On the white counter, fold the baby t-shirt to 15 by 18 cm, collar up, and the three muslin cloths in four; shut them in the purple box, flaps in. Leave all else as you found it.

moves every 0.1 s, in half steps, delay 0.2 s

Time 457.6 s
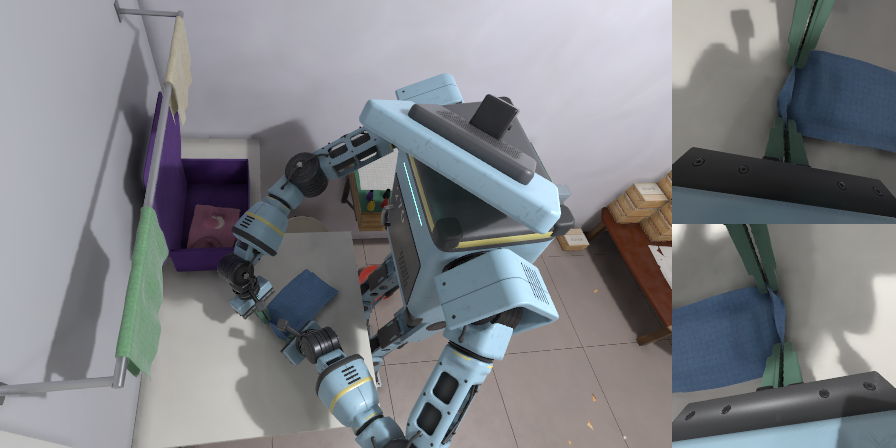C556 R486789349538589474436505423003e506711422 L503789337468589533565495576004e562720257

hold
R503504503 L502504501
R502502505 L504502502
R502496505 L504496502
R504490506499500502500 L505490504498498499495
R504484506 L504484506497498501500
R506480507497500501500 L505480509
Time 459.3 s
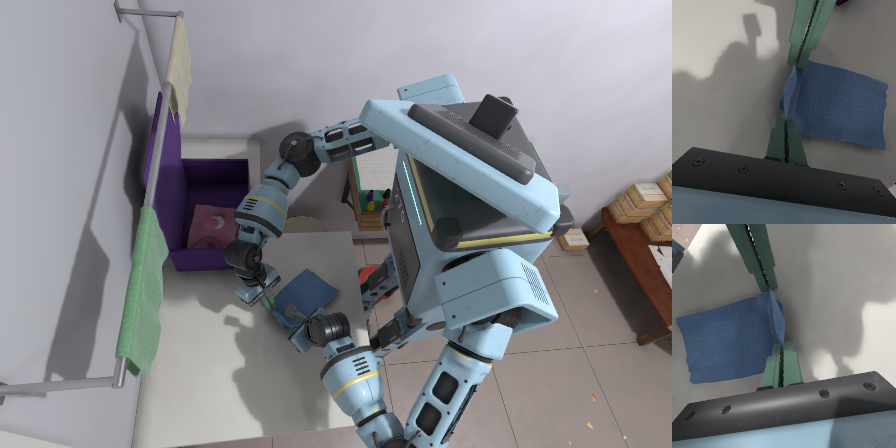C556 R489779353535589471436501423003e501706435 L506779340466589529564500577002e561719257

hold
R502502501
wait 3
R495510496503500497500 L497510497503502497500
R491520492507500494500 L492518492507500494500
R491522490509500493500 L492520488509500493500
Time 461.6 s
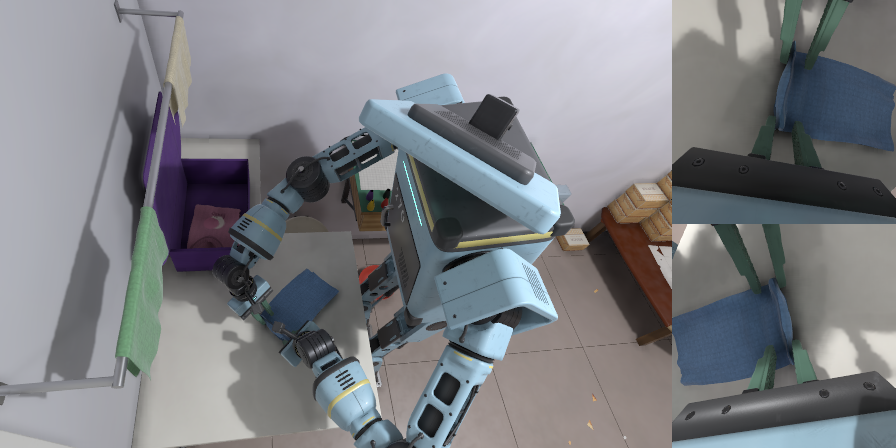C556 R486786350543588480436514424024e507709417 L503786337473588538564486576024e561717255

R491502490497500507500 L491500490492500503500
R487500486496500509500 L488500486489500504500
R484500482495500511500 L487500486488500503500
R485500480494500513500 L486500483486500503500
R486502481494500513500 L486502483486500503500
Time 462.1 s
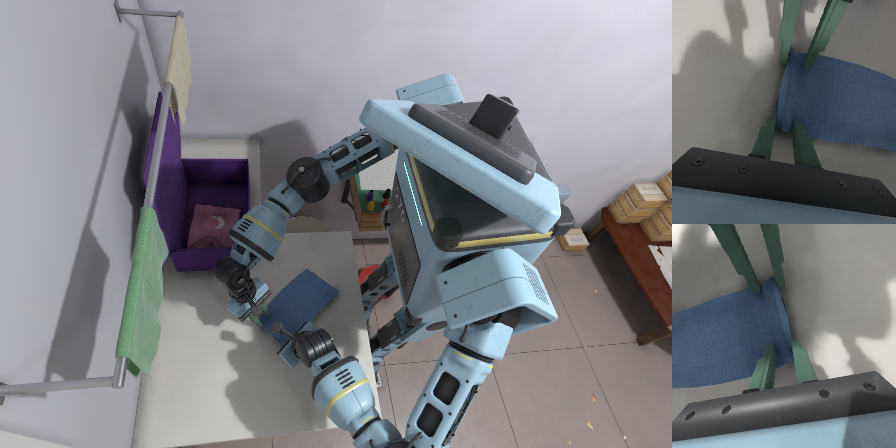C556 R483787347536590478436507424024e507708415 L501787334472590532564493577024e560717256

R487502486494500513500 L487502484488500503500
R490502489495500511500 L488500486490500502500
R492500492497500507500 L490500489491500501500
R495496496498500504500 L493496491494500499500
R498490499498500504503 L494490493496500500503
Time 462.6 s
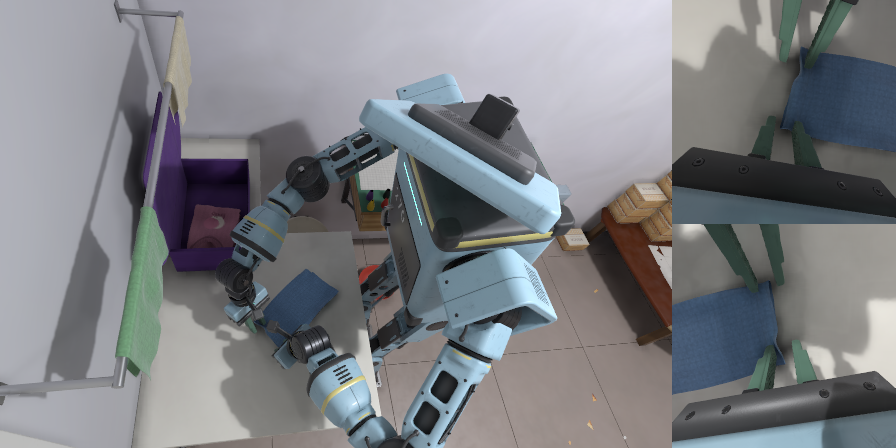C556 R480787343527593474436497424024e506708416 L497787330470593522564503577024e558717257

R500480504 L496480494
R500474504501500503500 L497474497498500499500
R498468504 L497468497
R500468504501500503500 L495468496498500499500
R499470506 L495472496496500498500
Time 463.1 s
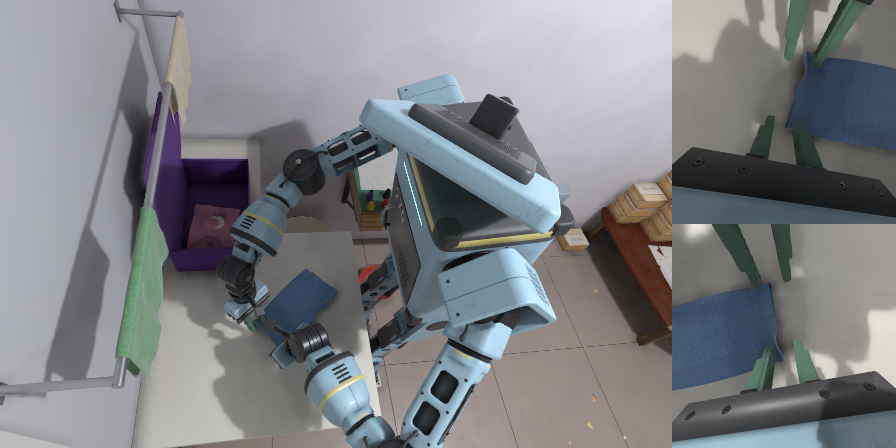C556 R480781343525593474436495424027e503704420 L496781328470593520564504577027e557714256

R501476509502500501503 L496476498
R502480512502502501500 L496480500497504497500
R504482517501508503500 L493482501497508497503
R508486523501514503500e484480541 L489484504497512497500
R511488531504520502500 L491486507497518497500
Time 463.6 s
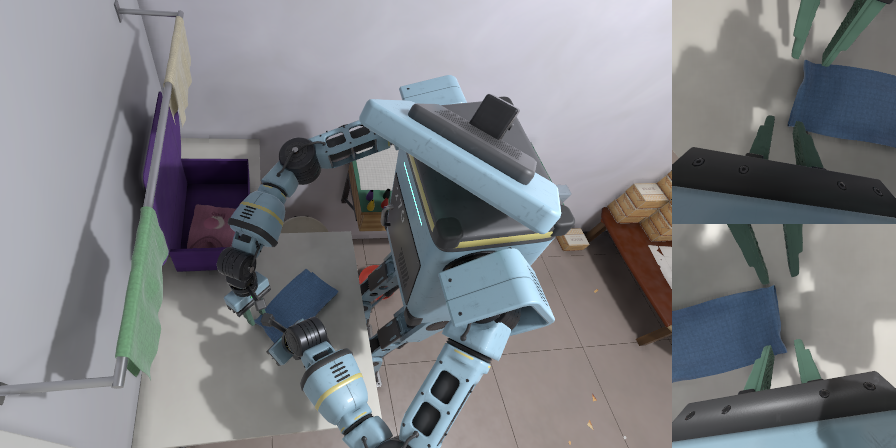C556 R480775346522594474434495425030e500700427 L495775328472594518567505574030e554712256

R515486537504526502500 L490488509498526495500
R519486541504530500500 L489488510496530494500
R521488546504534500500 L488488512496534494500
R523490547504536500500 L488488512496536494500
R525490548503538499500 L486490513496538494500
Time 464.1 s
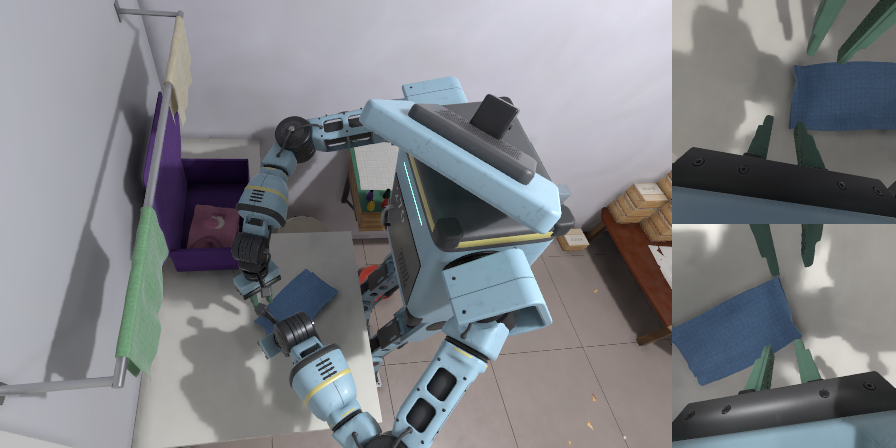C556 R484771356514595473417496444030e496694442 L492771330481596521583504556030e548709258

R525490548505540498500 L487490514496540494500
R525492548505540498500 L487492516496540494500e466486518
R527494544505538498503 L487494514496538494503e467486521
R526496542506536496500 L489496515495534496500e471492522
R524496536506534496500 L489496515496532498500e473494521
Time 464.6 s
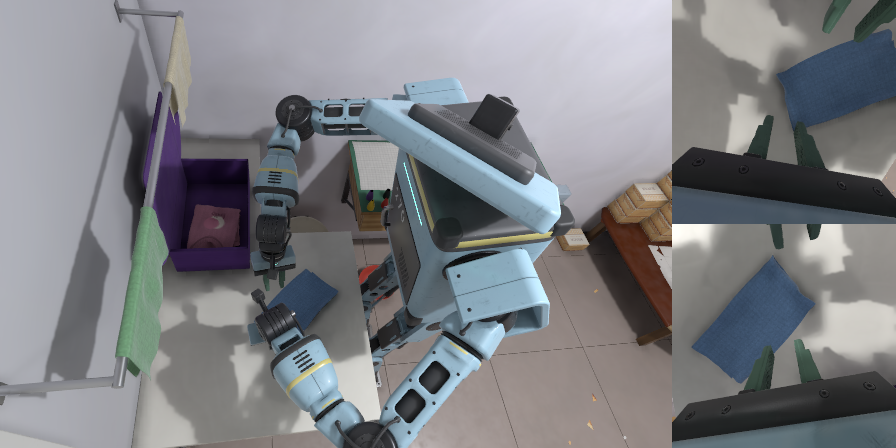C556 R491769369505596474403498476031e496690456 L489769334495597522597500523033e540706263

R523500532506532496500 L489502515496532498500
R523502527506530496500 L489500515496530498500
R523502527506528496500 L488500517496528498500
R525504528504528495500 L491504516494528498500
R525504528503530497500 L490504518494530499500
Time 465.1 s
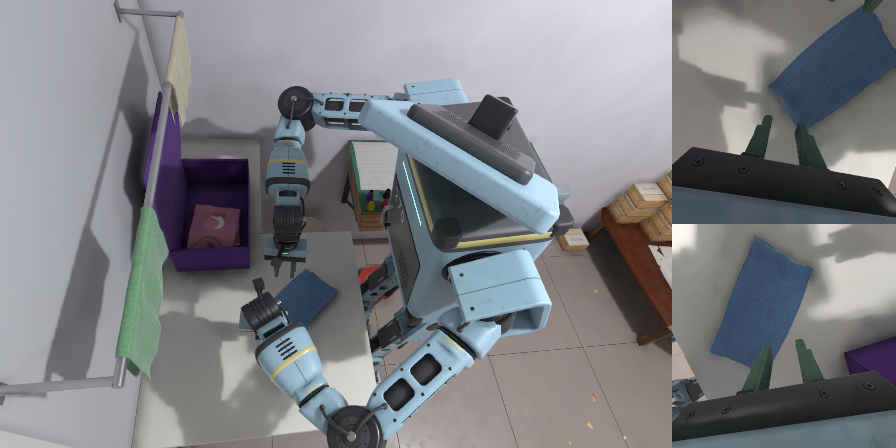C556 R497769378500598478400502505033e497690462 L486769338502598519600499494033e533705269

R525506524505530498500e505500513 L490504518496530500500
R525508524506528496500 L489506519496530500500
R524506521506528496500 L489508519496528500500
R527510523506530496500 L491512520496528498500
R525510522506530496500 L491510520496530500500
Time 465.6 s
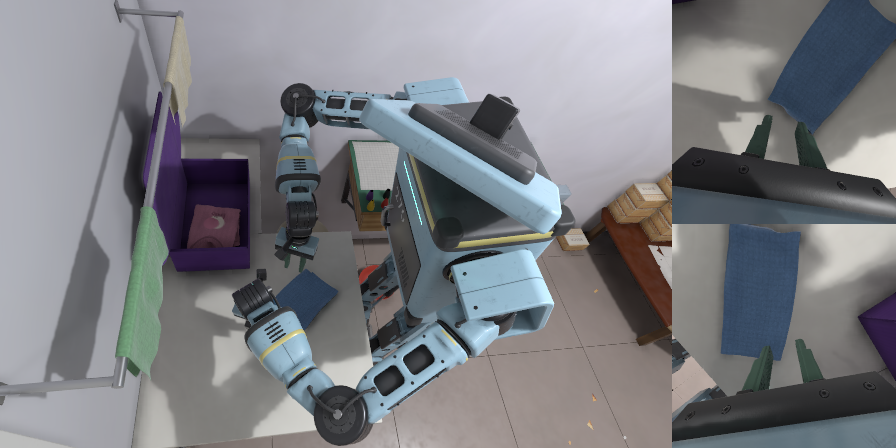C556 R504770385498599483405504532033e499691467 L483771343507599513594498467033e527704277

R525512522506530496500 L491510520494532499500
R526512520506530496500 L490512522494530499500
R529514519506530496500 L490514524495530502500
R526514516504528495500 L491514520497528503500
R516510509503518497500 L494510513497518501500
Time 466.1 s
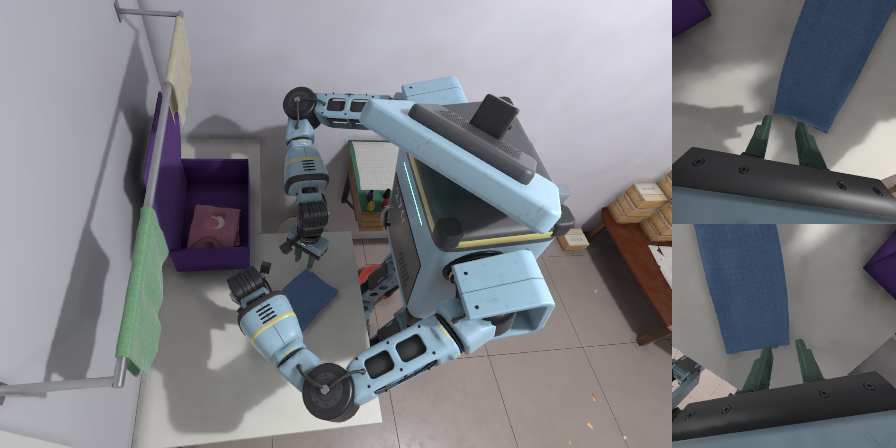C556 R511773390497599489419504558033e501696469 L480774349510599506581496442033e522704286

hold
L500500500
hold
R501502498 L502502501500500500497
R499512497497500501500 L507512509503500499497
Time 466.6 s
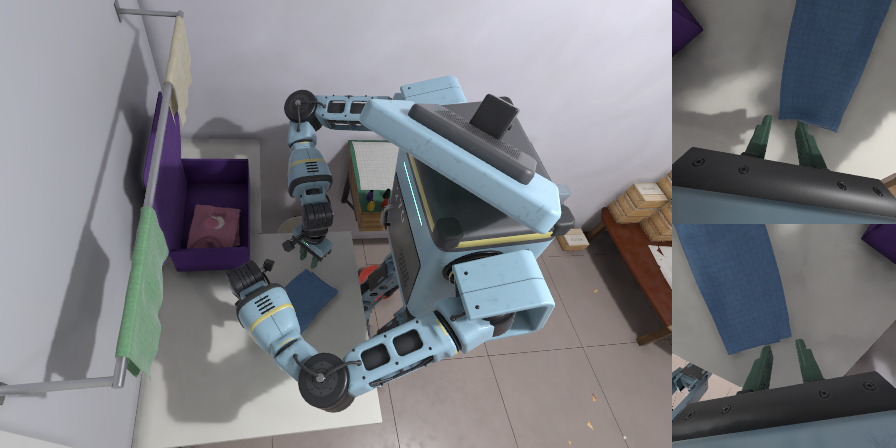C556 R513775391498600491424504564033e502698469 L480775351509599504576495436033e521704289

R497524497497500503500e502510501 L513524516503500497500
R496530498496500505500e504512502 L514530519504500495500
R496526498494500504500 L512528518506500496500
R496524498496500505500 L512526514
R497524497497500503500 L510524511503500497497
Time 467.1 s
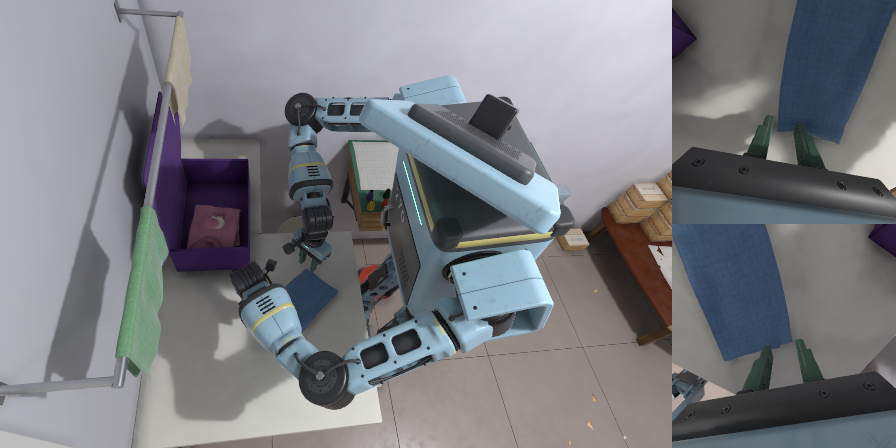C556 R512780391495599487424504564033e502701469 L482781354512599507576495435030e522708291

R499522497 L507522509503500497497
R498518499497500501500 L504518506
R500516500 L503518503
R500516500 L502516501
R500516500 L500514500
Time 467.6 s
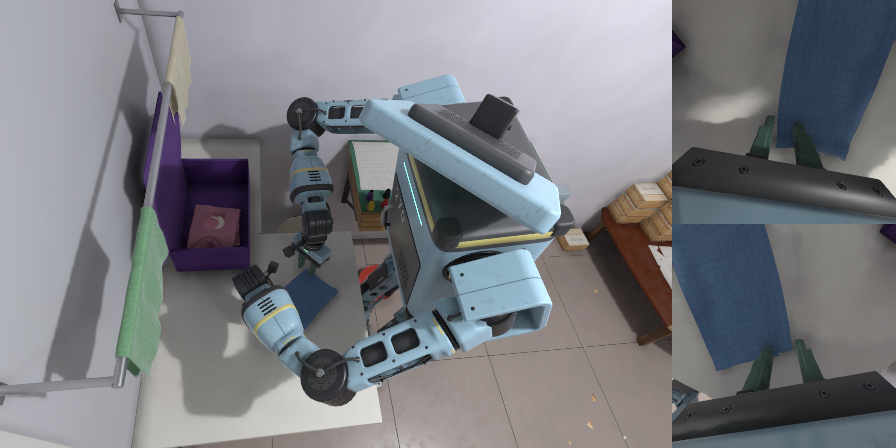C556 R512786390494599485423505564033e504704470 L484786357514599509576495435027e523711293

R500514500 L500514500
R500512500 L500512500
R500510500 L500510500
R500508500 L500508500
R500508500 L500508500
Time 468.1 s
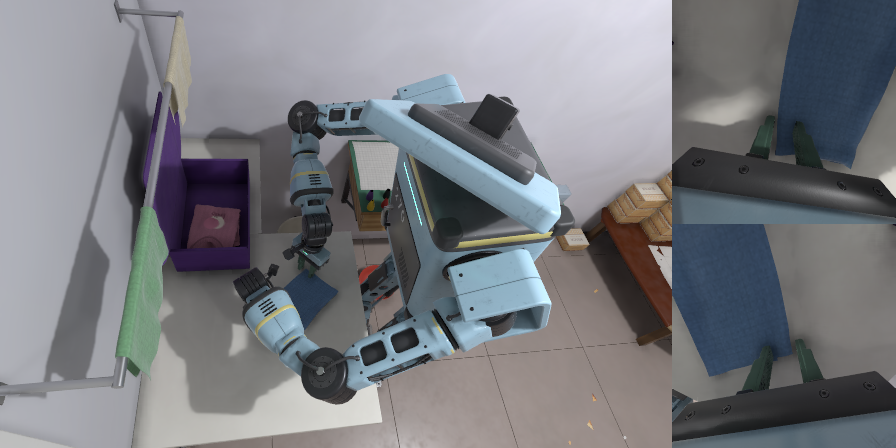C556 R512789390494599485423505564033e505706469 L484790356514599509576496436027e523713294

hold
hold
R501506498500500500496 L500506500500500500497
R503504499500500500493 L501506498500500500495
R503504497 L503506497
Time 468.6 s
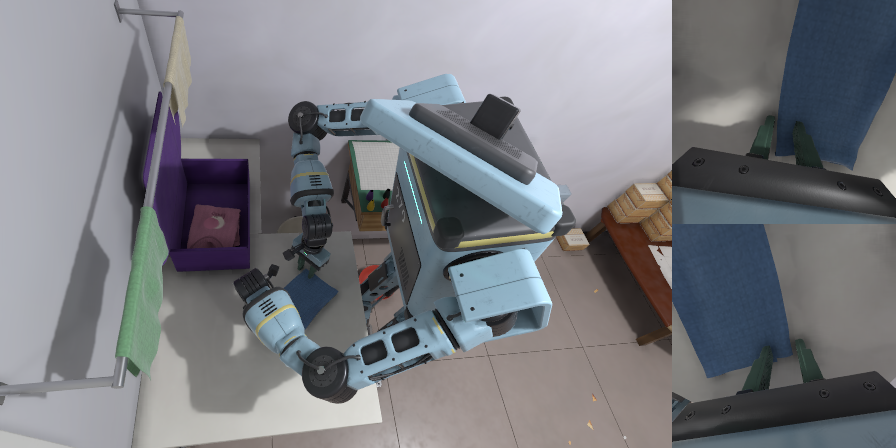C556 R511790390493599486424504564029e505706469 L484790357513599509576496435025e523713294

R503504497500500500496 L503506497500500500496
L503506497
R503504499500500500497 L503506497500500500497
R503504499
R503504499500500500497 L503506497501500498497
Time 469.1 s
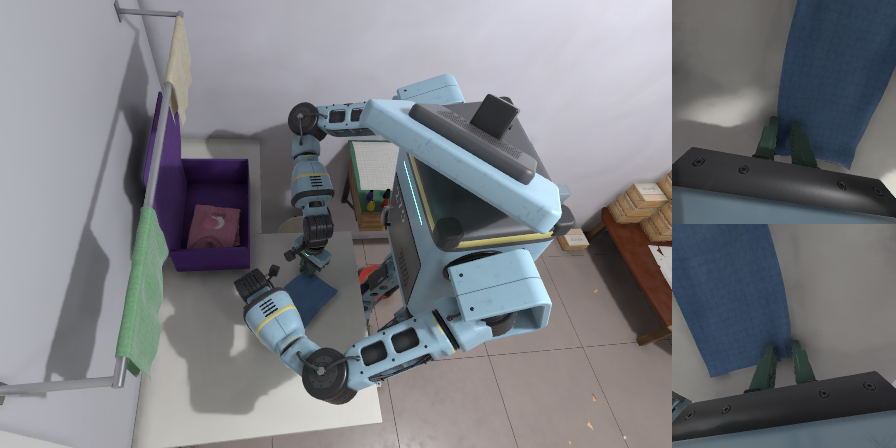C556 R512790389493599485423504564019e505707468 L485790356513599509576496435016e523713294

R503506497 L503506497
R503506499501500498497 L503506497500498500497
R503506499 L504506495
R503506499500500500497 L502506494500500500497
L502506494
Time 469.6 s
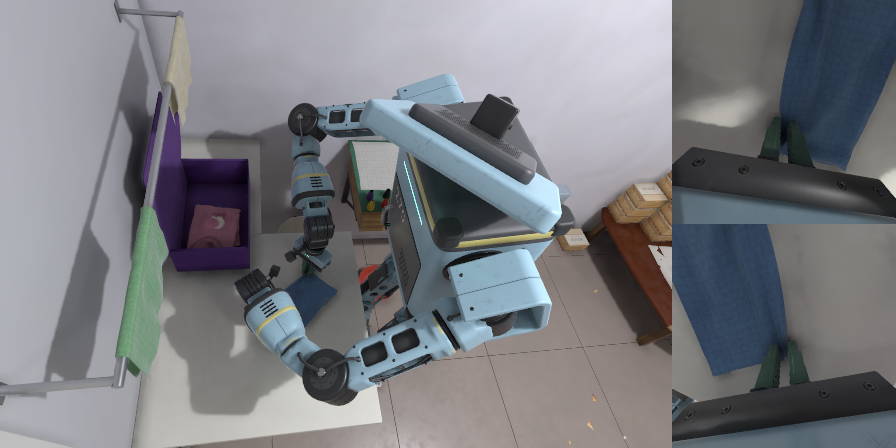C556 R513790389494599485423505564012e505707468 L485790356513599509577496436011e524713293

R503506499500502500497 L502506496500500500497
L504506495
R503506499502500501503 L504506495500500500505
R505506498
R505506498500500500495 L502506494500500500495
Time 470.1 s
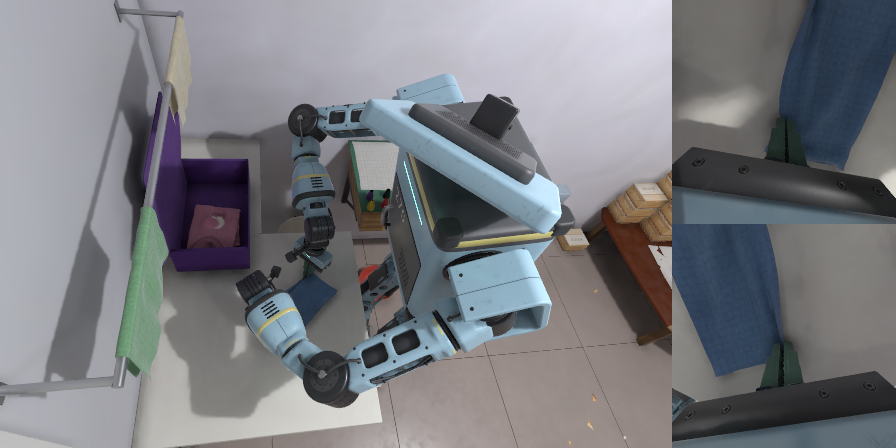C556 R513790388493599485424504564004e505708467 L486790355513599509576496436003e524713292

hold
R504506500 L502506494
Re496498494
hold
R502506501
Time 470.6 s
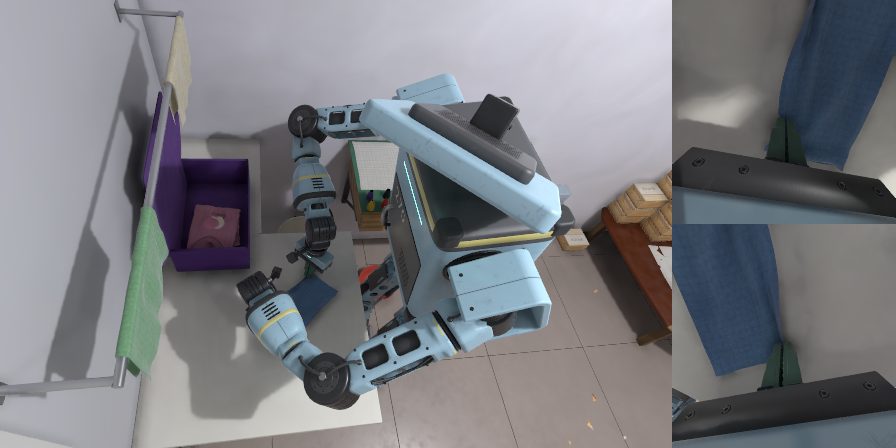C556 R514790388493599485423504564002e504707467 L486790355513599510576496436001e524713291

hold
R502504501 L502504496
R502502501 L502502496
R503496499 L502496494
R505490498502500501500 L504490495
R505484498 L504484495501500503500
R506480496502500501500 L504480495
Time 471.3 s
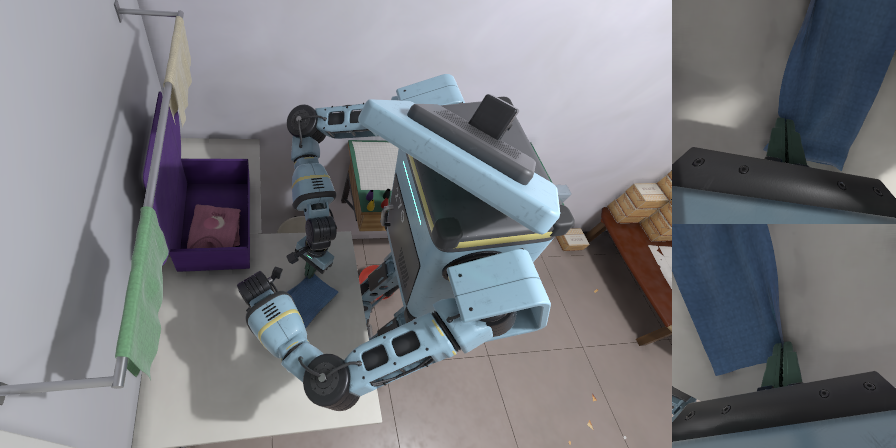C556 R514789388493599485423504564002e504707466 L487789354513599510576496436001e524712290

R504476495504500502500 L504476495502500501500
R506474496 L505472493502500501500
R507472494503500503500 L508470492503500503500
R507472494 L509472495
R506482496 L504482495
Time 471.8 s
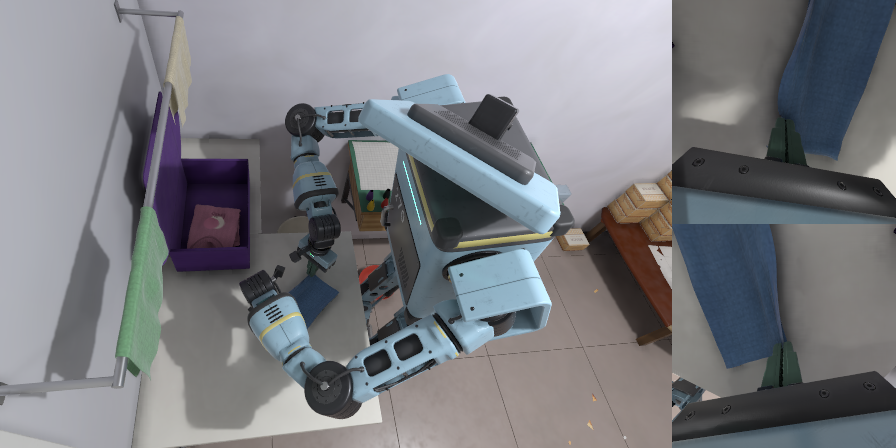C556 R516783387491599487423502564002e502705464 L488783353511599511576498435001e525709285

R503494499
hold
hold
R509488493 L509488493
R517476486499500497500 L517476486499500497500
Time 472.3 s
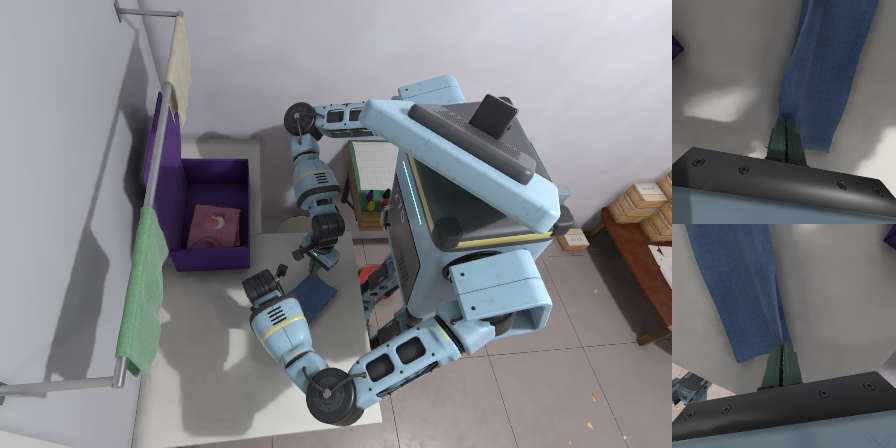C556 R517779386490599488423500564002e502704464 L489780352511599512576500435001e525708283

R521472481497500497500 L521472483497500497500
R521474483498500495500 L521474483495500496500
R522476484497500497500e494492484 L521476483495500496500
R521478481497500497500 L521478481497500497500
R524482480497500497500 L524482480498500495500
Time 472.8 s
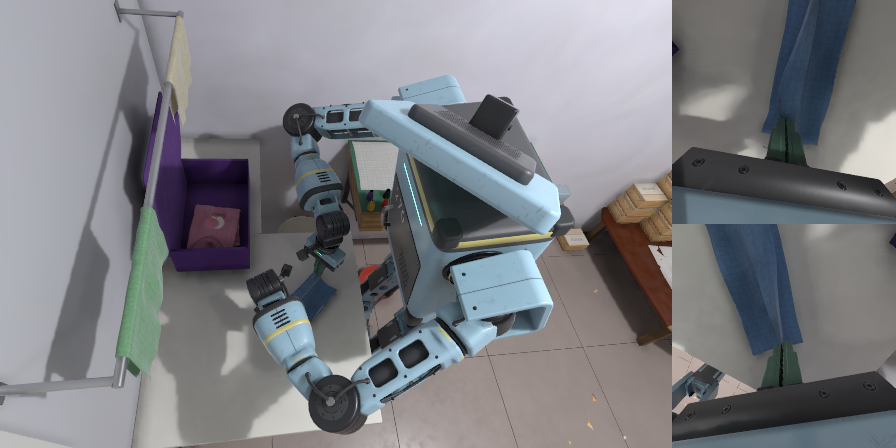C556 R521773382493599486423503564002e501702461 L494773349513599509576496436001e527705278

R524484480498500495500 L524486480498498495500
R523488482497500497500 L523488482497500497500
R523490482497500497500 L524490480495500496500
R527492479495500496500 L524490480495500496500
R527492477496500494500 L525492478497500497500
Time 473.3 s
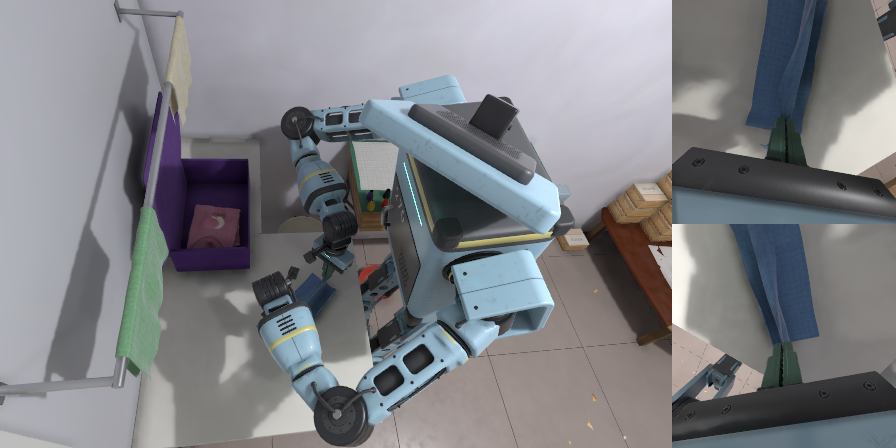C556 R527769377496599483423507564002e500703456 L500769343516598507576492436001e529703273

R527492477 L527492479497500497500
R525492478497500497500 L527494479498500495500
R524496480497500497500 L524496480497500497500
R523498482497500497500 L522498479497500497500
R523502482497500497500 L523502482497500497500
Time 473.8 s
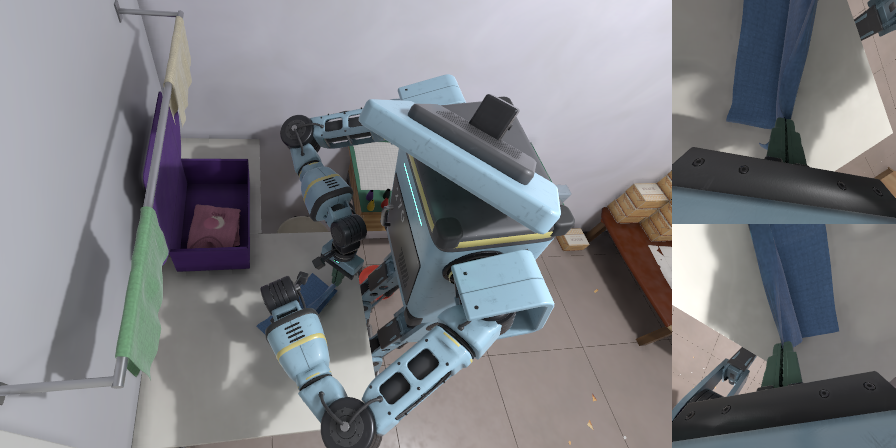C556 R534767371499598480424512564002e501706450 L507767338520598504576488436001e533701268

R524508480 L524508480497500497500
R524514480499500497500e504512476 L524514480497500497500
R521516481497500497500 L522516479
R521518483 L521518483499500497500
R519518486 L519518486
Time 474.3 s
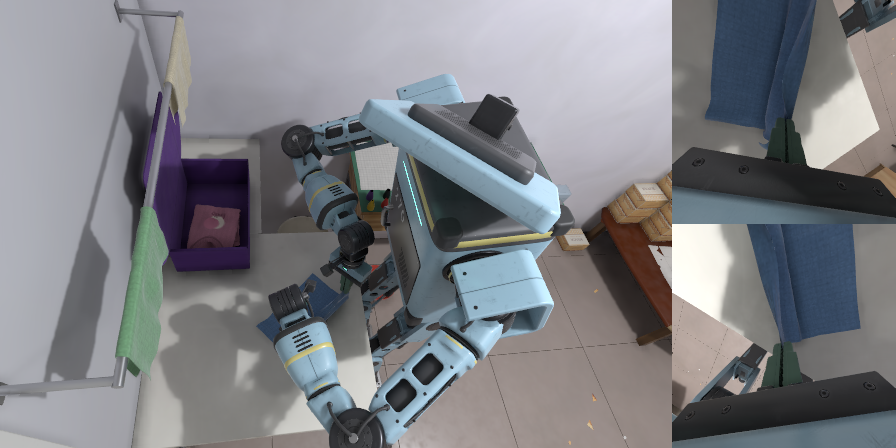C556 R540769366502598479424516563002e502709444 L513769332522597502576484437001e537702264

R514514488498500499500 L514514488498500499500
R508510492 L508510492498500499500
R500504500 L500506500
R492500508 L493502506
R486498513 L486498513
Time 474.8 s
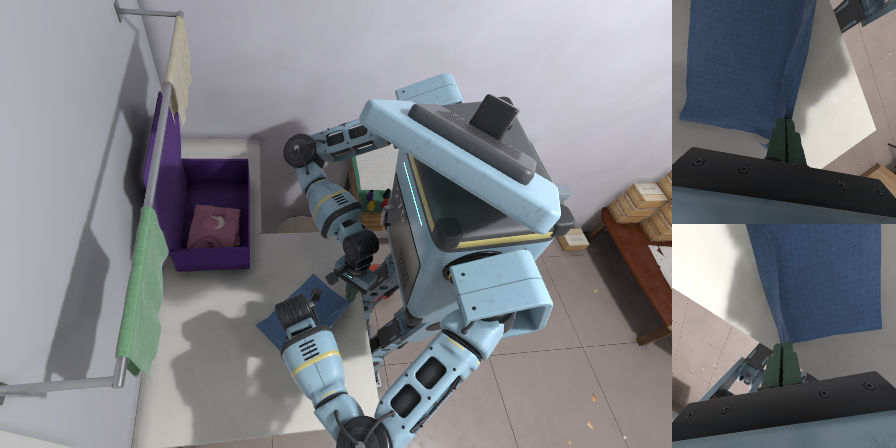C556 R544772363503597477424517563002e504712442 L516772329523597501575483437001e539703262

R479498517 L479496517
R476498520 L476498520
R475498522 L473498521
R475498522 L473498521
R476500520 L476498520
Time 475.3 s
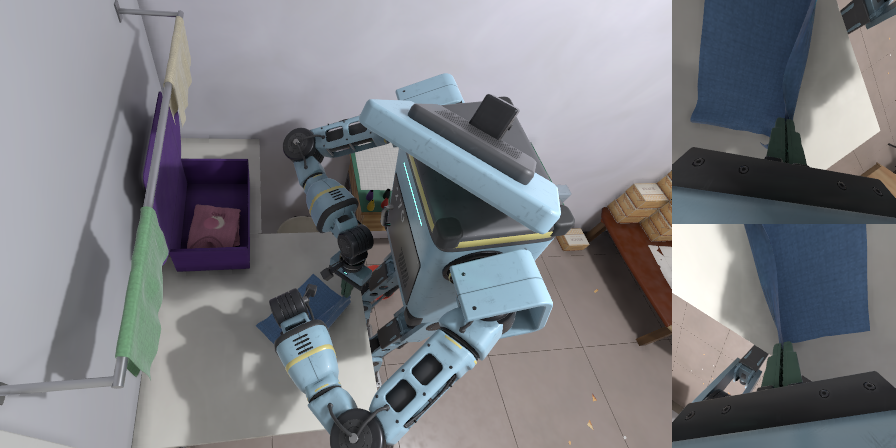C556 R539772367503597477424517563002e502710448 L512772333524597501575482437001e534703267

R479502519 L479502519
R480506515 L479506517
R480510515499500497500 L480510515498500499500
R482514516 L481514514
R481518518 L482518516498500499500
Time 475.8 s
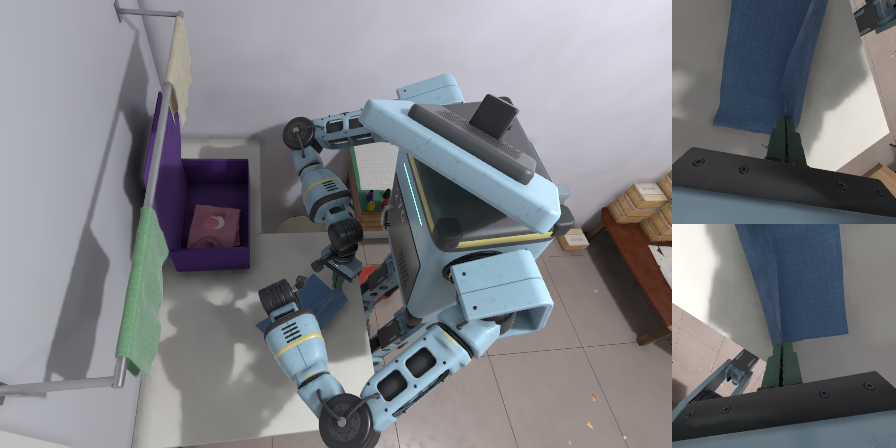C556 R533772372503597477424518563002e502708456 L506773339524597501575482437001e530705273

R482520516498500499500e503496523 L483520514499500497500
R483520514497502497500e503496523 L483520514497500497500
R484518513 L486518513
R486518513499500497500 L486518512498500499500
R488514512 L487516510498500499500
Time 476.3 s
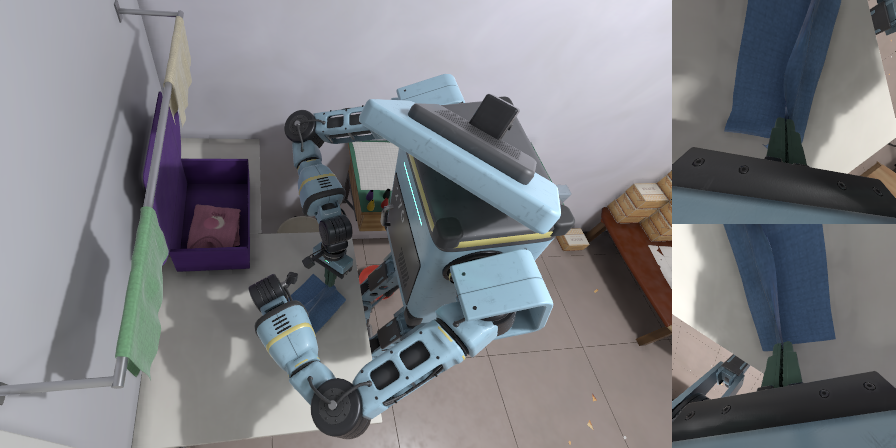C556 R528777376505597475425520563002e503708462 L501777343526597499575479437001e527707280

R488516512498500499500 L487516510
R489516510496500498500 L489516510498500499500
R487516510497500497500 L487516510499500497500
R489514510 L489514510499500497500
R490514509 L490512509498500499500
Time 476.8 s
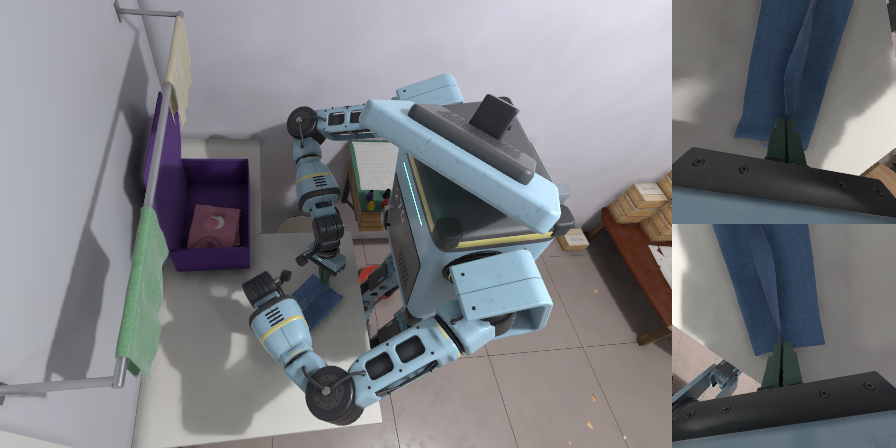C556 R525782379507596473425523563002e505708466 L498782346527596498575477437001e524709286

R491512507498500499500 L491512507498500499500
R491510507 L491510505498500499500
R492508508499500497500 L493508506498500499500
R493506506 L493506506498500499500
R494506504 L493506506
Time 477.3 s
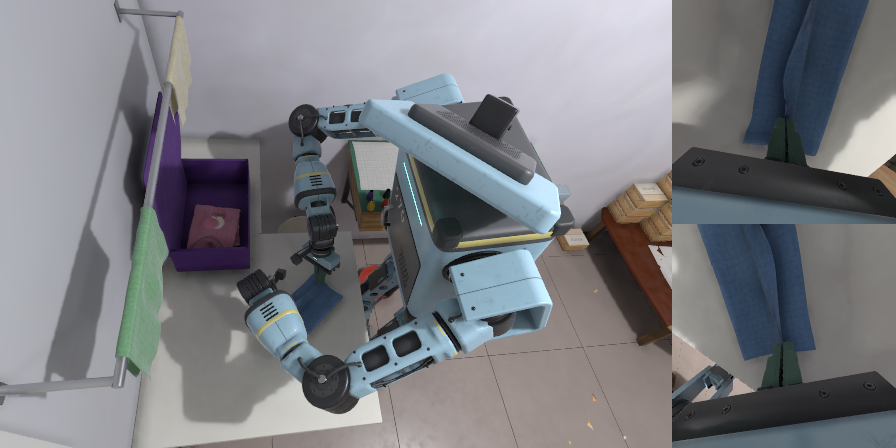C556 R522785381508596473426524562002e506708469 L495785348529596497574475438001e523710291

R496506505498500499500 L494506504
R498504506 L497506503498500499500
L497502503
R500500500
hold
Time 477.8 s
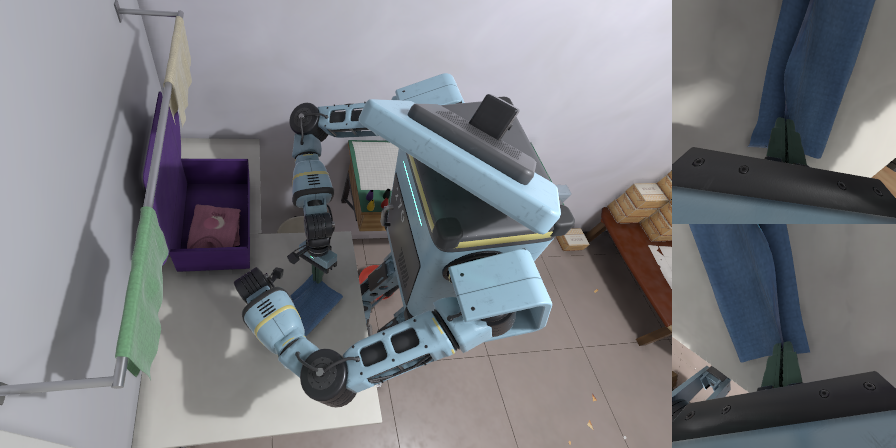C556 R521786382509595472426526562002e506708470 L494786349530595495574474438001e522711293

L501500498
hold
hold
R500500500500500500510 L500500500501500498510
R500500500500500500509
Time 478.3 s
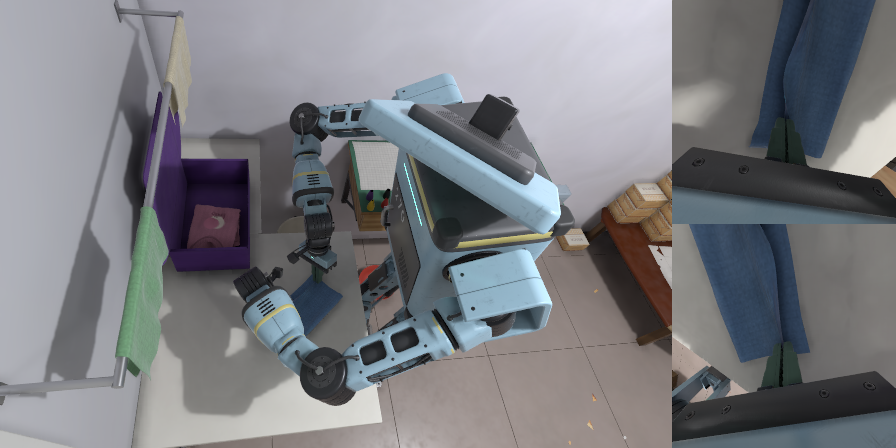C556 R521786382509595472426526562002e506708470 L493786349530595495574474438001e522711293

hold
hold
R499500502500500500511 L499500502500500500511
hold
hold
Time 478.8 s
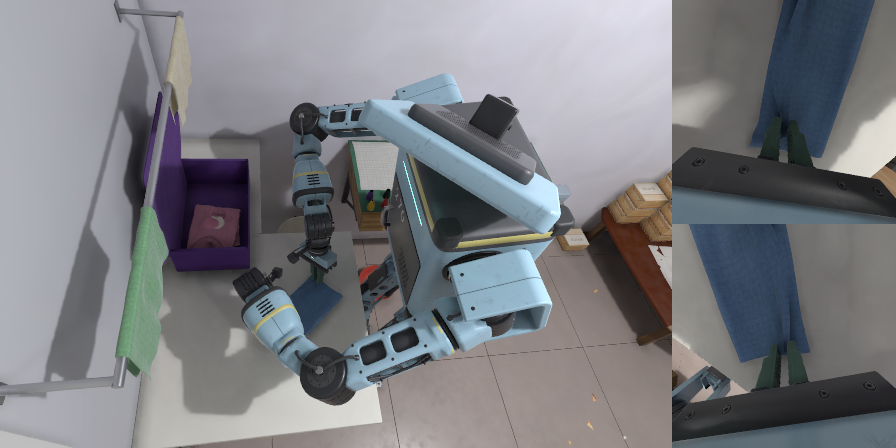C556 R521786382509595472426526562011e506708470 L493786349530595496574474438018e522711293

hold
hold
hold
R497500501 L497500501
R494500504 L496500505
R491500507502500501500 L492500509501500503500
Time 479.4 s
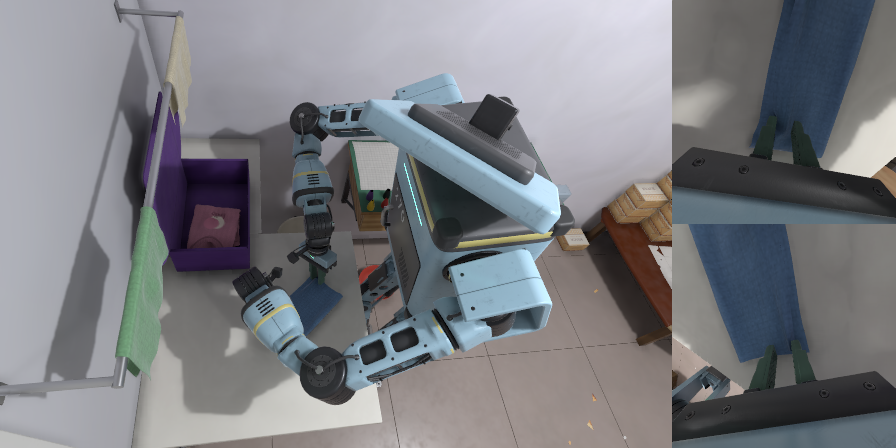C556 R521786382509595472426526562022e506708470 L493786349530595496574474438022e522711294

R489502510504500502500 L488502512503500503500
R486502513503500503500 L486502513503500503500
R482502516503500503500 L484502517502500505500
R482500516505500504500 L481502518504500506500
R482502516505500504500 L480502515505500504500
